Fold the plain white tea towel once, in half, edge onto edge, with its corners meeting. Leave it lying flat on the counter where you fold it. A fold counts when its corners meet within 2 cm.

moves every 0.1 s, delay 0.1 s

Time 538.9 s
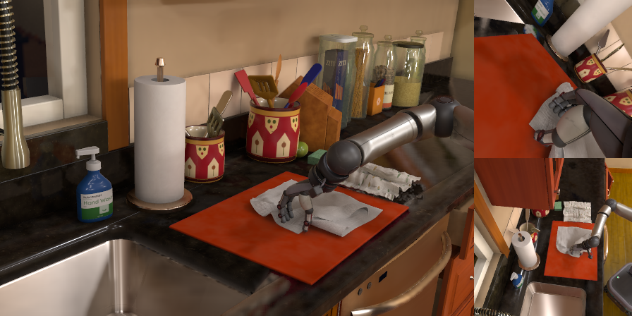C519 R540639545500600501428499569044t512511605i518567605m503568605r490568602e621581568

Rr499501501
hold
hold
Rr500501500
R501501500
hold
hold
R501501499
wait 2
Rt500504500i500496500m500496500r500496500
Rt500505500i500495500r500495500
R500501499t500505500m500495500r500495500
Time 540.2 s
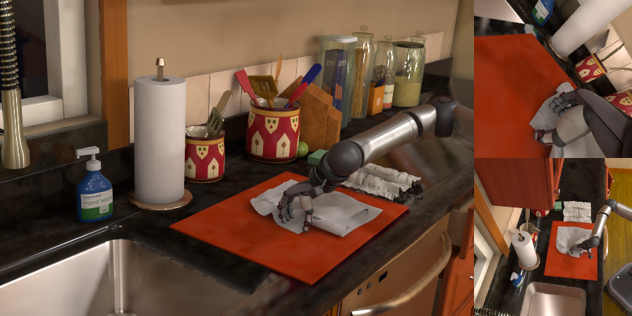C519 R540639545499600501428499569042t513512605i518566605m504567605r489567602e621581568

R500502499t500505500i500496500r500495500
Rt500504500i500496500m500495500r500495500
R501501499t500504500i500496500r500495500
Rt500504500i500496500r500495500
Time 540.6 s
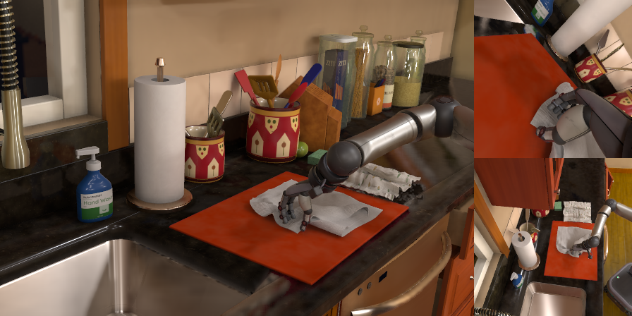C519 R540639545499600501428499569033t513517605i518561605m503565605r489560602e621581568

R501502499t500505500i500496500m500495500r500495500
Ri500496500r500494500
Rt500505500i500495500m500496500r500494500
Rt500505500i500495500m500495500r500494500
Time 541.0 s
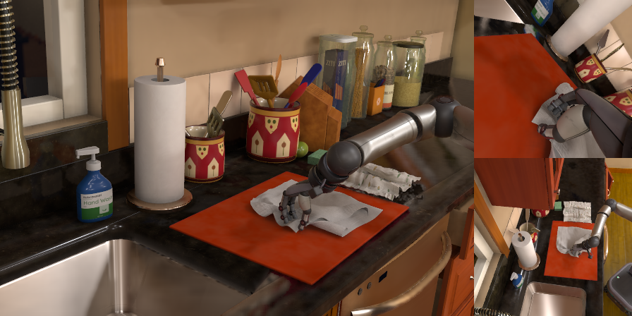C519 R540639546499600501428499569026t513521605i518558605m503561605r489555603e621581568

R501501498t500505500i500494500r500494500
Rt500505499i500499499m500495500r500494499
R501502498t500506499m500495500r500494499
Rm500496500r500494499
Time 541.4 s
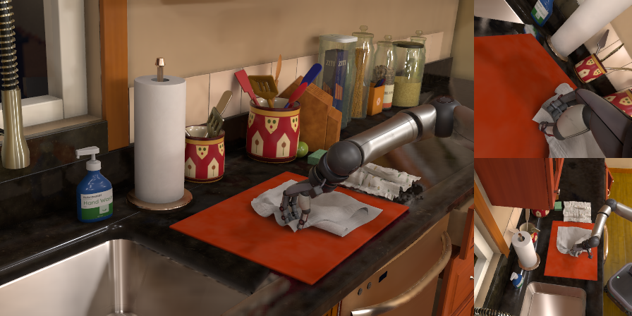C519 R540639545499600501428499569018t513526605i518556605m504556605r489548602e621581568

R501502499500500500500t500504500m500495500r500495500
Rt500504500i500501500r500495500
Rm500495500r500495500
Rt500504500i500502501m500495500r500495500
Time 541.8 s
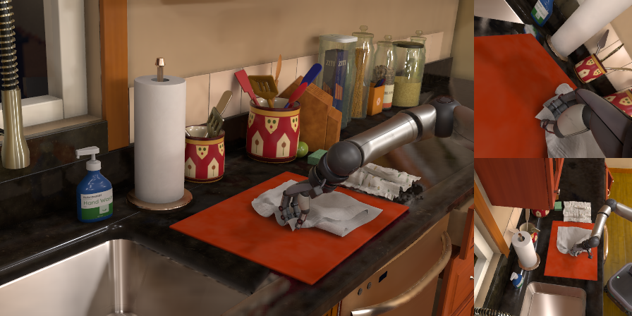C519 R540639546499600501428498569012t513530604i518557605m504553605r489543602e621581568

Rt500504500m500497500
Rt500504500m500501500
R501502498t500505500
R501501498t500505500
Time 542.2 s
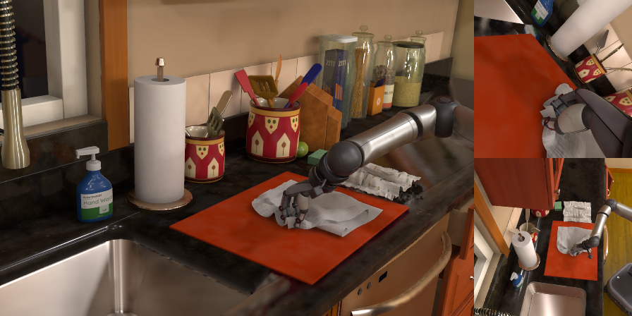C519 R540639546499600501428498569009t513534605i518558606m503552605r489539603e621581568

Rt500506500
R501502499t500505499i500497499m500499500r500506500
Rt500507497i500494499m500497499r501509499
Rt501512496i500490498m500495499r501507499
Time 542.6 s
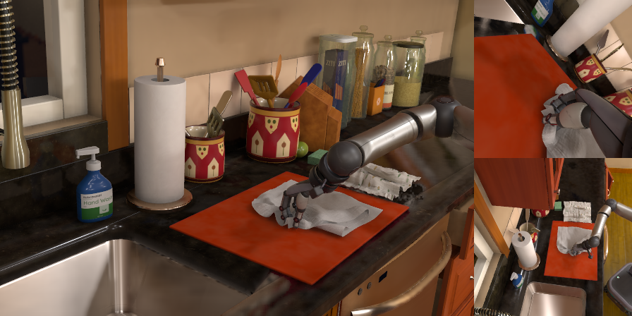C519 R540639545499600501428499569005t513538605i518558605m503552605r489541602e621581568

Rm500495499
hold
hold
Rm500495499r500500501
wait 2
R501498500t502520491i499488496m500492497
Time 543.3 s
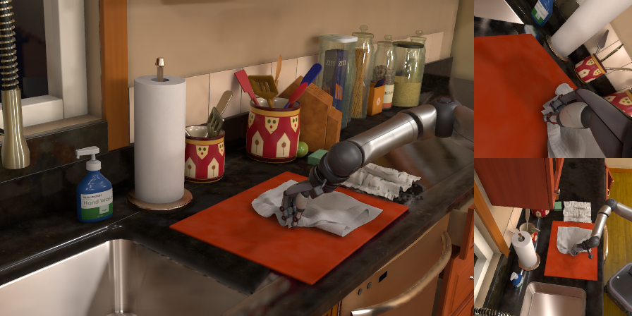C519 R540639545499600501428498569000t513540604i518555605m503552606r490546602e621581568

R502493502t504532481i499480493m501488495
R504482505t506539473i499476489m501485493
R505470508499501500500
R508459512
R509452516499503499500
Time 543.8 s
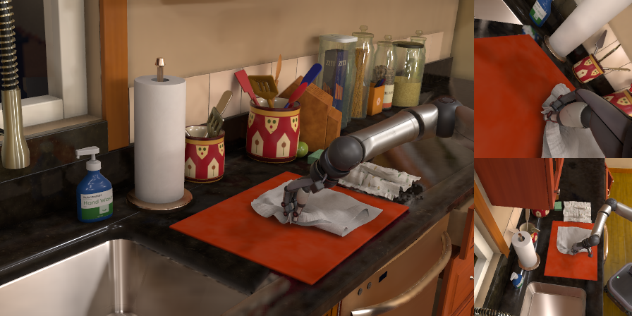C519 R541635547499600501428499569000t514542604i517553605m503552606r490546602e623581569

R511450520500504499500i500477490
R512450524500506499500
R514454529500508499500
R515459535500511499500
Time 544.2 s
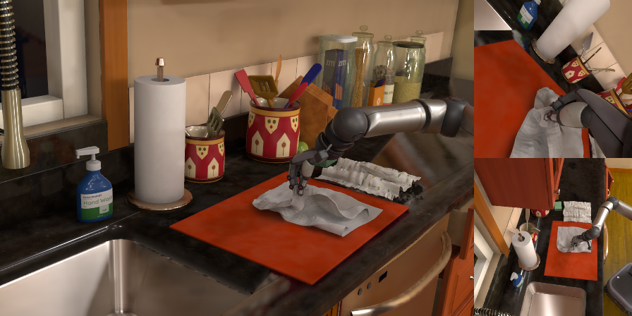C519 R543621553500600500431500572000t514542604i517553605m503552606r490546602e628581571

R516467541500515499500
R515477547501518500500
R513489550503521500500
R511500552505522500500
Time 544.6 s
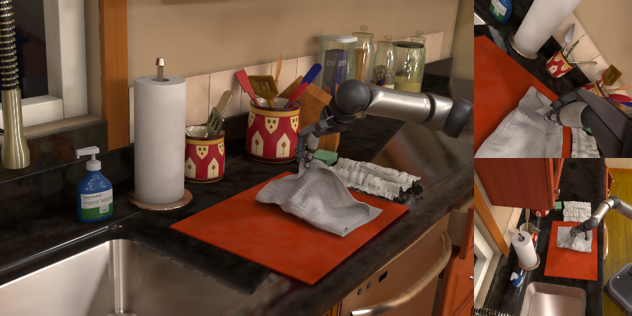C519 R548610565501600500441501581000t514542604i517553605m503552606r490546602e631582572

R507511551506521500500
R504521549507519500500
R501528545508515500500
R499533541508512500500
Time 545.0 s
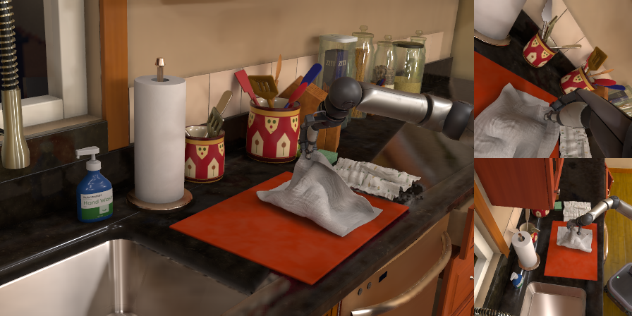C519 R549612581501600504460496592000t514542604i517553605m503551606r490546602e632584573

R498532534508508500500
R497529527507505500500
R498523519
R498516512504501500500
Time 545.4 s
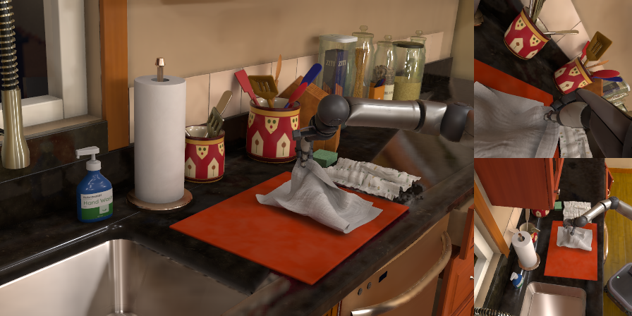C519 R548622593502599512470489595000t514542604i517553605m503551606r490546602e631585572

hold
R500504502
hold
hold
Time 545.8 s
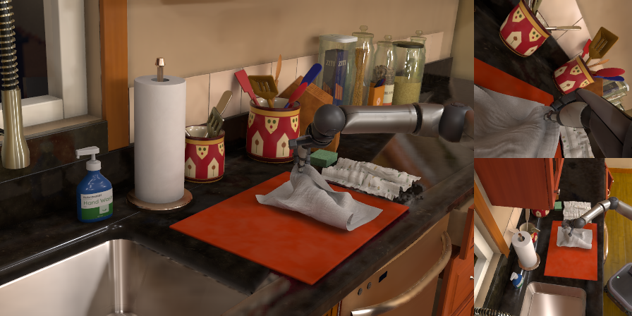C519 R548626596502599515471486595000t514542604i517553605m503551606r490546602e630585572

hold
hold
hold
hold
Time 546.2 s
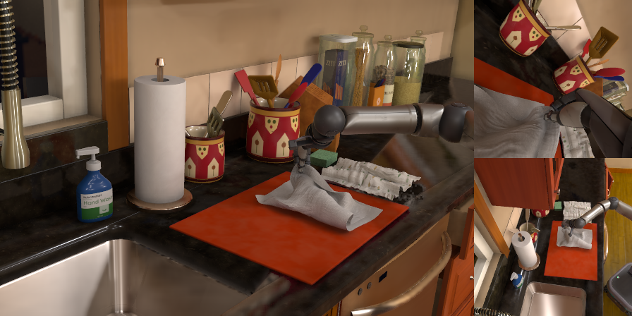C519 R548626596502599515471486595000t514542604i517553605m503551606r490546602e631585572

hold
hold
hold
hold
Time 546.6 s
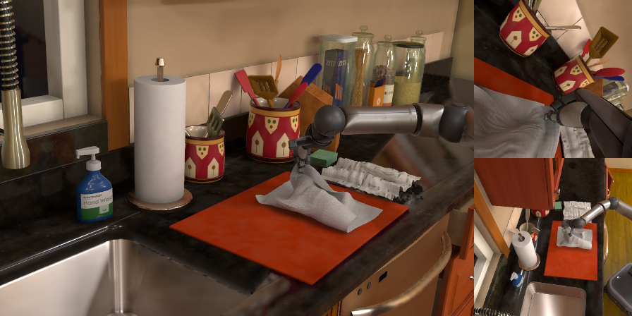C519 R548626596502599515471486595000t514542604i517553605m503551606r490546602e631585572

hold
R500502502
R500506505
R500512511501500500500
R500517515
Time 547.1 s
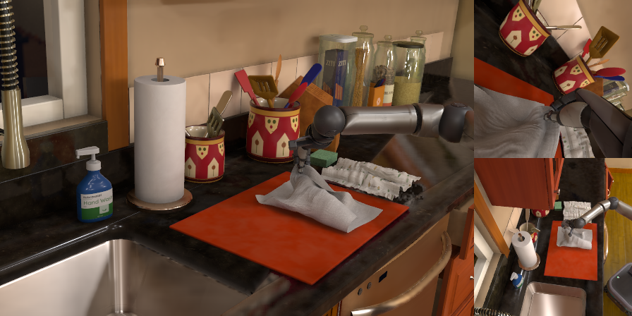C519 R548627597502599515471486595000t514542604i517553605m503551606r490546602e631585572

R500521518
R500521518501500500500
R500518515
R500512511501500500500
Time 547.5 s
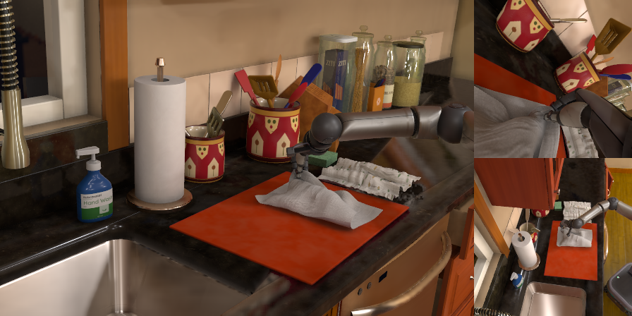C519 R547633602502599516471485595000t514542604i517553605m503551606r490546602e630585572

R500507506t503526484i500483493m501491495r500503500
Rt500501497i501495498m501500498r500509500
Rt499481500i501504500m500507499r500511500
Rt499477500i501506500m500508500
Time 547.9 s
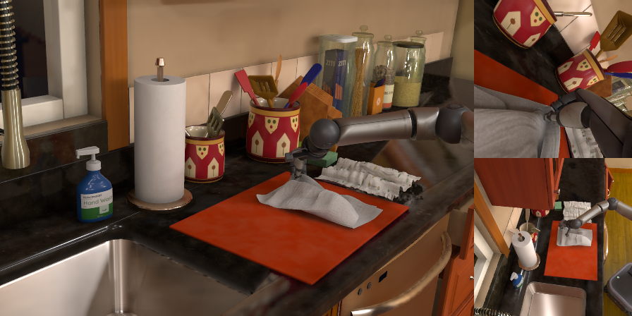C519 R547636605502599517471484594000t514541604i517553605m503551605r490549602e629585572

Rt498476500i501507501m500508501r500506500
Rt499489501i500504501m500503501
Rt500497500i500501500
Rt500502500i500499500
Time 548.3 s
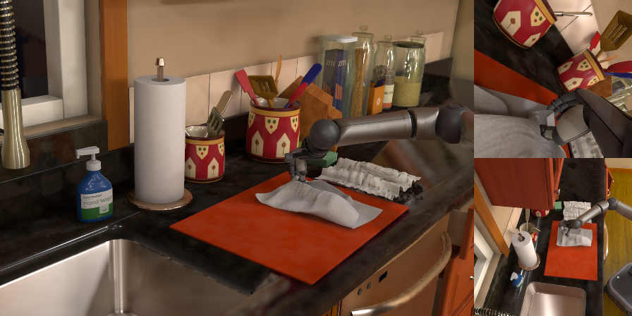C519 R547636605502599517471484594029t512518604i518559605m503559605r490559602e629585572

Rt500502500i500499500
hold
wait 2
R500496503
R499492509
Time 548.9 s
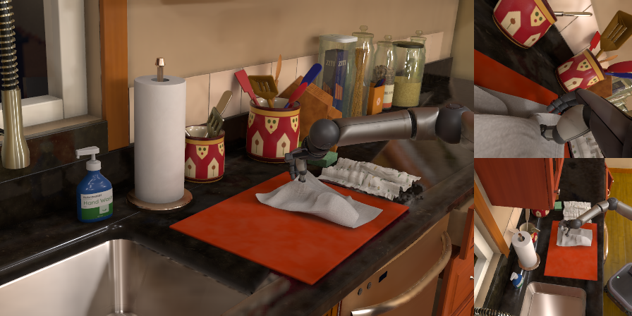C519 R547636605502599517471484594026t513520604i518559605m503559606r490559602e629585572

R498480517
R497468521501499500500
R498454514500497500500
R499446502499495500500t500496500i500504500m500504500r500504500
